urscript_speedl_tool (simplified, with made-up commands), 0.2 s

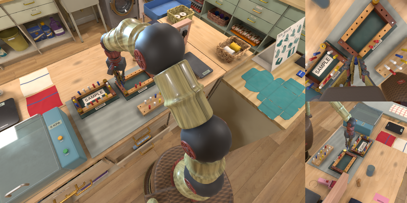R -187 697 554, 1 100 -1, 99 -1 -17, 11. Camera 841, 0 86 51, 100 0 0

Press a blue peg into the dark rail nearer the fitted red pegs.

speedl(in_tool([0.047, -0.055, 0.105, 0.00, 0.00, -0.26]), a=5)
rq_move(255)
